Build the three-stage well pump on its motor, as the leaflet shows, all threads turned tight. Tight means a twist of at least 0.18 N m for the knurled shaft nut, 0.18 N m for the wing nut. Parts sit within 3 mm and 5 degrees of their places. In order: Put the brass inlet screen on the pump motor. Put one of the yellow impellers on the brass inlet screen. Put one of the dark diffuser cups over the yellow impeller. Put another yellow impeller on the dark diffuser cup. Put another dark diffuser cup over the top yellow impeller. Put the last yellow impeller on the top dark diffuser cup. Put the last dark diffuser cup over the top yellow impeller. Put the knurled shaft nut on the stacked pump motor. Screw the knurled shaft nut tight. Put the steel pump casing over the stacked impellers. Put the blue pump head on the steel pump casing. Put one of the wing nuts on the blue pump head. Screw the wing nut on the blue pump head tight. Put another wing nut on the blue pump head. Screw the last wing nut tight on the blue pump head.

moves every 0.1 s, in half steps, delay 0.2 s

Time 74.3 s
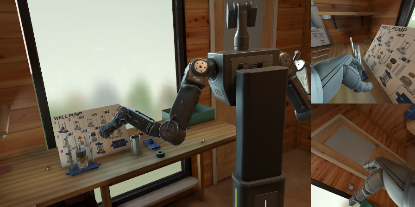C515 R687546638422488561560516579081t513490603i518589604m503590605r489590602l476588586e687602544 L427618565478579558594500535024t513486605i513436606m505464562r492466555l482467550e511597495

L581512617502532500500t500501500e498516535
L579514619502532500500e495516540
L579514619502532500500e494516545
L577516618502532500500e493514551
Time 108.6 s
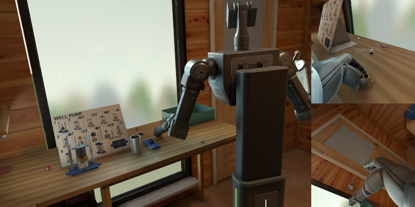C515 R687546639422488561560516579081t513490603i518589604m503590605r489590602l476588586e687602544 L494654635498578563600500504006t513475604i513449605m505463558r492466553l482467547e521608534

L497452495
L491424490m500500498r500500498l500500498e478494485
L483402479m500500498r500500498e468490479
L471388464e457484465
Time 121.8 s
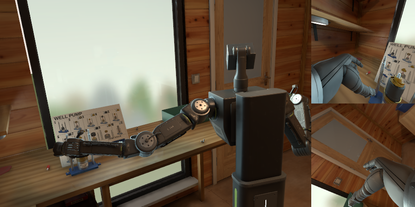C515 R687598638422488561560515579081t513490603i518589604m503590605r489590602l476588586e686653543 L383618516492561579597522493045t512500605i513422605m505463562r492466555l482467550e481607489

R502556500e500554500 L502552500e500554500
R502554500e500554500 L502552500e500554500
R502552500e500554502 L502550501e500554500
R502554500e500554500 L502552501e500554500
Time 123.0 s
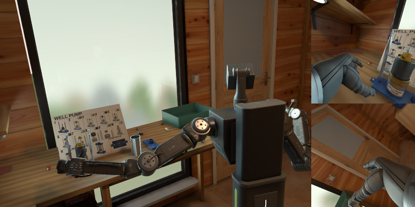C515 R687618638422488561560515579081t513490603i518589604m503590605r489590602l476588586e687674544 L383638516492561579597522493045t512500605i513422605m505463562r492466555l482467550e481628489

B499501499
B497506497
B493512494
B489519491
L497504497 B486525487
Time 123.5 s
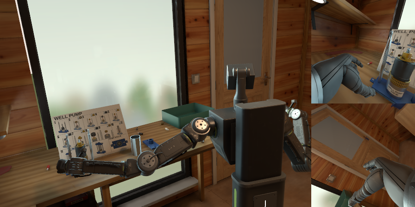C515 R687619636423488562560516578081t513490603i518589604m503590605r489590602l476588586e685674541 L381638516493561579597522492045t512500605i513422605m505463562r492466555l482467550e479628488

B483532484
B480537481
B477542479
B474547477
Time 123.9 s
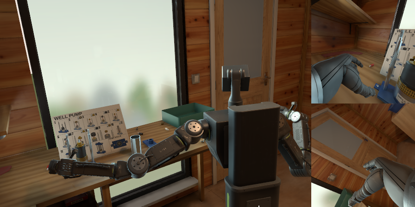C515 R681619625425488565563516576081t513490603i518589604m503590605r489590602l476588586e678674532 L372638517496561579597522488045t512500605i513422605m505463562r492466555l482467550e470629486

B472552474
B470555472
B468558470
B467561470
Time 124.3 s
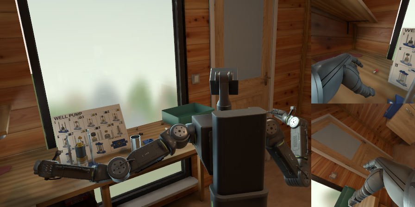C515 R669618601431488571569516570081t513490603i518589604m503590605r489590602l476588586e656674507 L351638519502561579596522480045t512500605i513422605m505463562r492466555l482467550e445629479

B466563469
B466565468
B465565467
B465565467
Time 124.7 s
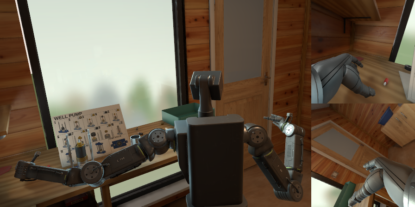C515 R654618578436488576575516565081t513490603i518589604m503590605r489590602l476588586e638674489 L331639522509561579594522473045t512500605i513422605m505463562r492466555l482467550e425629476

B466564468
B467562469
B468560470
B469557471
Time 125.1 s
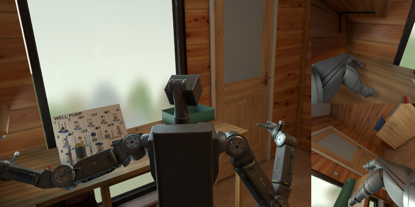C515 R632618550445488583581515556081t513490603i518589604m503590605r489590602l476588586e603674461 L305639530517561577590522463045t512500605i513422605m505463562r492466555l482467550e390629474

B471553473
B473549475
B476545478
B478540480
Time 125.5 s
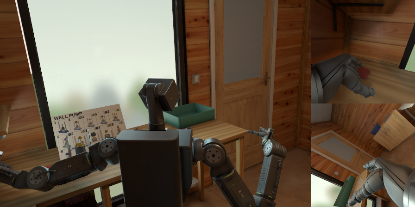C515 R614618531452488587586515549081t513490603i518589604m503590605r489590602l476588586e577674444 L286639537524561576587522455045t512500605i513422605m505463562r492466555l482467550e367629474

B481534483
B484529485
B488523489
B491516492
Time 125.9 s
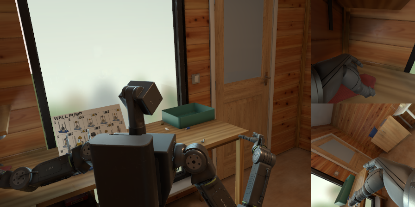C515 R601618519457488589588515545081t513490603i518589604m503590605r489590602l476588586e560674435 L274639543528561574584522451045t512500605i513422605m505463562r492466555l482467550e351629476

B495509495
hold
hold
hold
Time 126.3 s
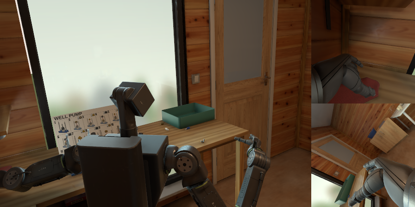C515 R597618516458488590589515543081t513490603i518589604m503590605r489590602l476588586e555674432 L270639545529561574583522449045t512500605i513422605m505463562r492466555l482467550e346629476

hold
hold
hold
hold
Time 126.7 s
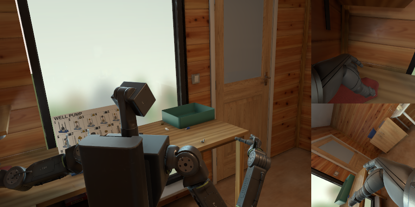C515 R597618516458488590589515543081t513490603i518589604m503590605r489590602l476588586e555674432 L271639545529561574584522449045t512500605i513422605m505463562r492466555l482467550e346629477

L514500515500504498500
L529502534500510498500
L548506563499516496500
L562508582499520494500
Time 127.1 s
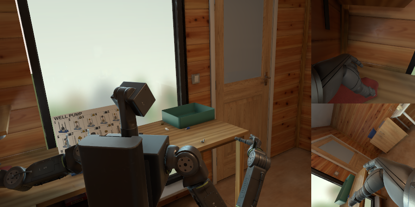C515 R597618516458488590589515543081t513490603i518589604m503590605r489590602l476588586e555674432 L272639546530561574583521449045t512500605i513422605m505463562r492466555l482467550e346629477

L574508598498524492500
L582508606498526492500
L586508611500528492500
L586508613503528493500e504498551
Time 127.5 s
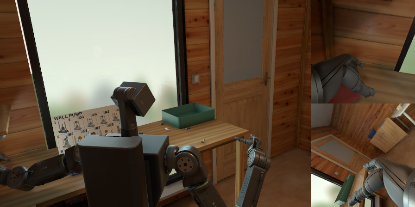C515 R597618516458488590589516543081t513490603i518589604m503590605r489590602l476588586e555674432 L283641562541560568577518438045t512500605i513422605m505463562r492466555l482467550e347631482

L586506613504526493500e502494553
L586504613504524493500
L588502611506520492500
L589502609507516494500
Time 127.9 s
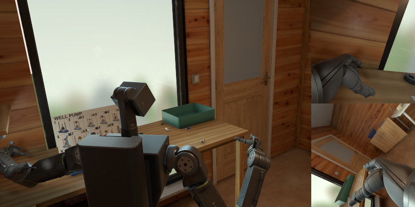C515 R597618517458488590589516543081t513490603i518589604m503590605r489590602l476588586e555675432 L298642580554557562567516428045t512500605i513422605m505463562r492466555l482467550e348631491

L592506602500514498500
L590510594492512500500
L586514585484514504500e502468543
L577518574481514505500
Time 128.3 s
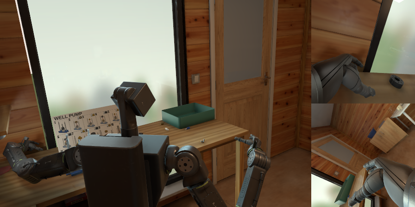C515 R597618517458488590589516543081t513490603i518589604m503590605r489590602l476588586e555675432 L311643595560555558562515423045t512500605i513422605m505463562r492466555l482467550e349631497

L568518564477516505500
L561516558477516505500
L548514548479514505500
L540510540483512506500
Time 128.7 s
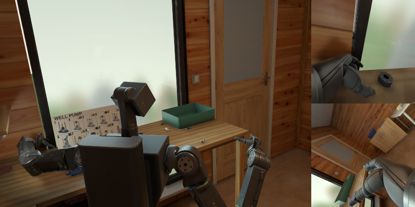C515 R597618517458488590589516543081t513490603i518589604m503590605r489590602l476588586e555675432 L325647609563563545553506416045t512500605i513422605m505463562r492466555l482467550e350624507

L527504529487510505500
L518500516
hold
hold
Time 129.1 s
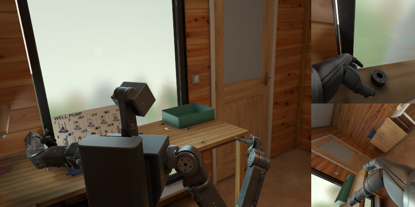C515 R597618517458488590589516543081t513490603i518589604m503590605r489590602l476588586e555675432 L330649614564568536548500412045t512500605i513422605m505463562r492466555l482467550e352622514

hold
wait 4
L501496496
hold
hold
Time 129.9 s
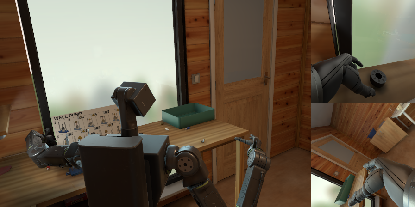C515 R597618517458488590589516543081t513490603i518589604m503590605r489590602l476588586e555675432 L330649614564568535548500412045t512500605i513422605m505463562r492466555l482467550e353622516

hold
L504498499
L512502506
L524510513
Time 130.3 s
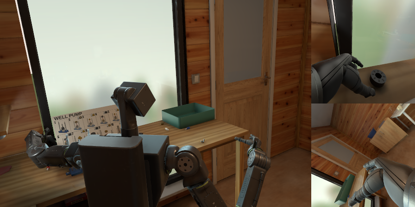C515 R597618517458488590589516543081t513490603i518589604m503590605r489590602l476588586e555675432 L330649614564568535548500412045t512500605i513422605m505463562r492466555l482467550e353622516

L536516520
L543520525
L542520523
L535520519
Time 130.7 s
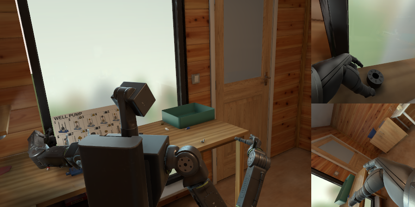C515 R597618517458488590589516543081t513490603i518589604m503590605r489590602l476588586e555675432 L335651617564568535548500412045t512500605i513422605m505463562r492466555l482467550e354624516

L528518514
L521516510
L515510505
hold
